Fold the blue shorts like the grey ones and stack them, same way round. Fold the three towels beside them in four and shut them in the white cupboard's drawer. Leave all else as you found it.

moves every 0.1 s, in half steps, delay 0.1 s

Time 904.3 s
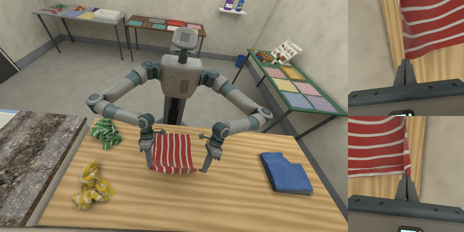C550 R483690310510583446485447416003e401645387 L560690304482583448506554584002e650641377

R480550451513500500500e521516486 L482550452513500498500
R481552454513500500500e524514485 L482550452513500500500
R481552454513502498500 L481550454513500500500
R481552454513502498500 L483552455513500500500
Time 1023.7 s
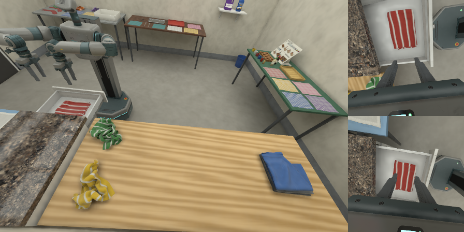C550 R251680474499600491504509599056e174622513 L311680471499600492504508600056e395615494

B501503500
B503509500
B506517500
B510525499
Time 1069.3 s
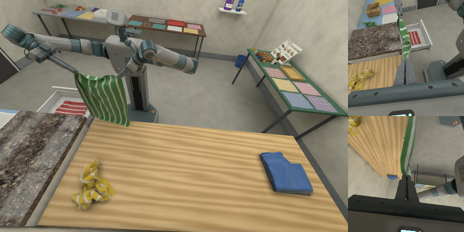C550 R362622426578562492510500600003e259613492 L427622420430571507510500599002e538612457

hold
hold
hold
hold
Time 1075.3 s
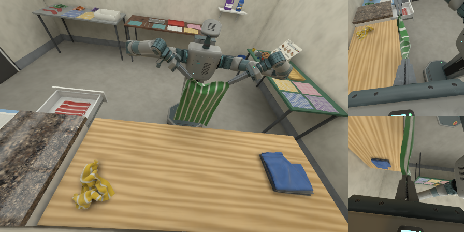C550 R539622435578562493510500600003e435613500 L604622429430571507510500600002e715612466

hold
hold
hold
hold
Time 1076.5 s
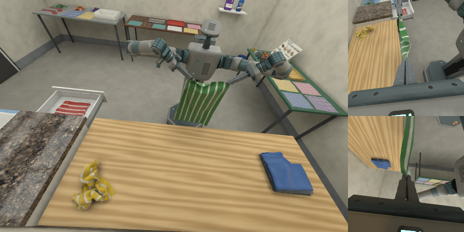C550 R539622435578562493510500600003e435613500 L604622429430571507510500600002e715612466

R498560487 L502560486
R495580482 L504580480
R494596479 L506596477e512550495
R495600477 L506600475e511546497
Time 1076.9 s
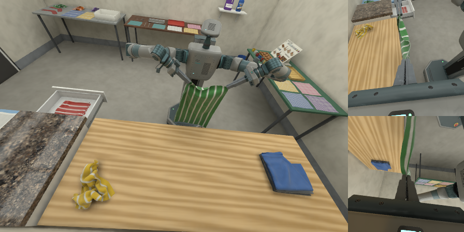C550 R539632432578562493510500600003e434616499 L604632426430571507510500600002e716617466

R495602477 L506602475
R495602477e496540492 L506602477
R493604477 L506604477
R495602477 L506602475
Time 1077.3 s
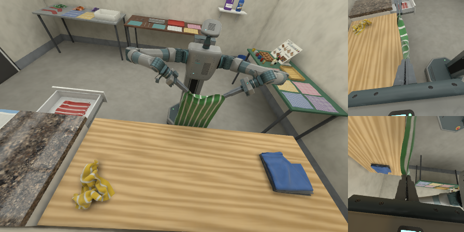C550 R538648428578562493510500600003e433624498 L605648422430571507510500600002e718624465

R495602477 L506602475
R495602477 L504602474e500544494
R493604477498502499500 L504604474
R495602477 L504602474
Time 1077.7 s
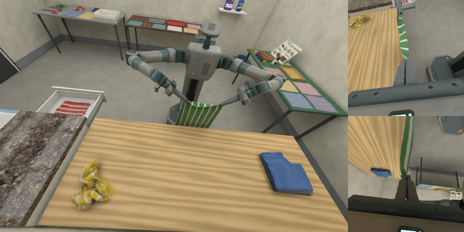C550 R537664424578562493509500600003e433631497 L605664418430571507510500600002e719632465

R494596479 L506596477
R495584482e507538485 L504584480
R497568484e509524484 L503568484
R497550489 L504550489
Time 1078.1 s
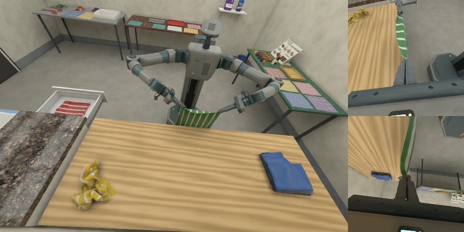C550 R536680421579561492510500600003e433638496 L606680414430571507510500600002e718639464

R498530493 L502530494
hold
hold
L501500503
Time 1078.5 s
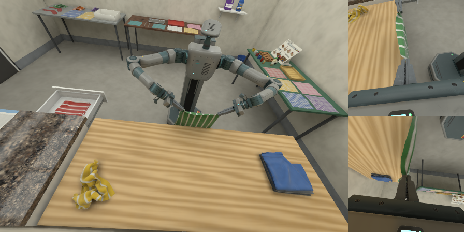C550 R536685419578561492510500599003e434640495 L606685412430571507510500600002e718643464

hold
hold
hold
hold
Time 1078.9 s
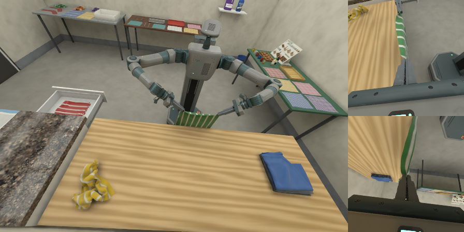C550 R536685419578562492510500599003e434640495 L606685412430571507510500600002e718643464

hold
L501498503
L506498502
L510498501
L515498501
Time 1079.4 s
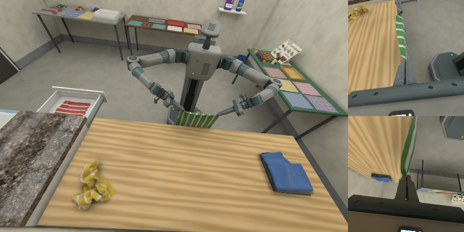C550 R536685419578562492510500599003e434640495 L606685412430571507510500600002e718643464

L515498501
L515498501
L515498501
L516498501
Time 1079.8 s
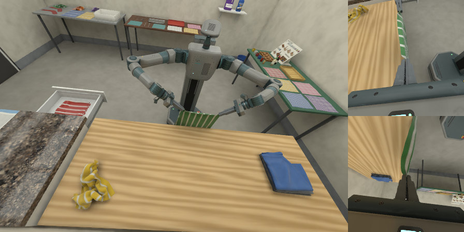C550 R536685419578561492510500599003e434640495 L608685412430571507510500600002e719643465

L516498501e503498503
L518498502e503496503
R499498502 L497498503e494500494
hold
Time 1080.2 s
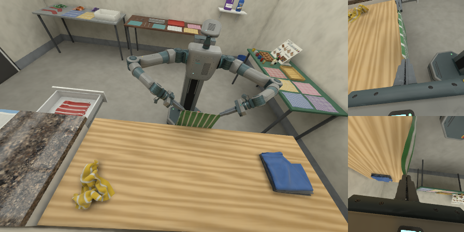C550 R536685419579561492510500599003e434640494 L610685412429571507510500600002e720643466

hold
hold
hold
L501498503
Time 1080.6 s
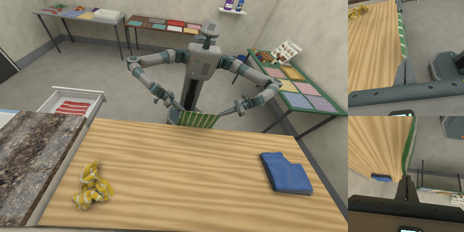C550 R536685419578561492510500599003e434640494 L610685412430571507510500600002e720643465

hold
R501498503
hold
hold
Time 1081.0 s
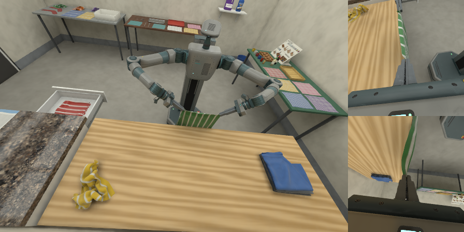C550 R536685419578562492510500599003e434640494 L610685412430571507510500600002e720643465

hold
hold
hold
hold
hold
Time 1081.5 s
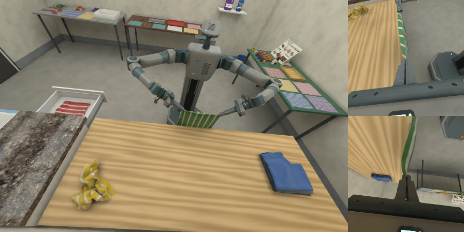C550 R536685419578562492510500599003e434640494 L610685412430571507510500600002e720643465

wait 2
R501498503501506503500
R503498503503512505500
R506498502506520508500
R508498502506528513500
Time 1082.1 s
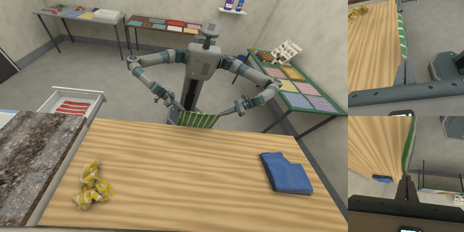C550 R536685419577563490514499599003e433640495 L610685412430571507510500600002e720643465

R508498502508532515500
R508496502508536515500
R508496502510538516500
R508496502510540516500
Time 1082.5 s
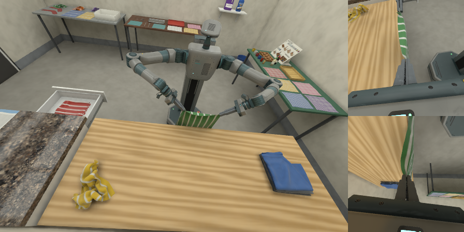C550 R537685419569569480531497595003e433634496 L610685412430571507510500600002e720643465

R508496502508542515500e515436492
R506498502505544512500
R503498503502544507500
R501498503499546502500
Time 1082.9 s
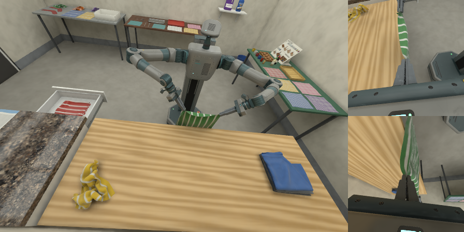C550 R538685419558575468552497585003e435625496 L610685412430571507510500600002e720643465

R501498504497546501500
R501498504496546499500
R501496503496546499500
R501498503496548499500e516494478
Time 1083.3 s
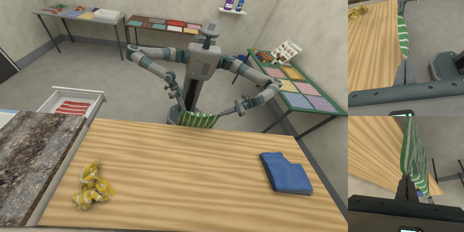C550 R538685419547575454571498570003e436620496 L610685412430571507510500600002e720643465

R502496501496548499500
R502496501496548501500
R502496501496548499500
R502496501496548499500e540496450
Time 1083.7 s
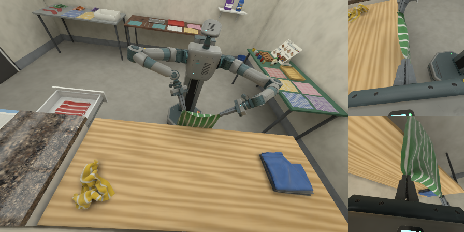C550 R539685419534574442587499550003e438619492 L610685412430571507510500600002e720643465

R502498501496546499500
R501498503496546501500
R499498502496546501500
R499496502496548501500e565488435
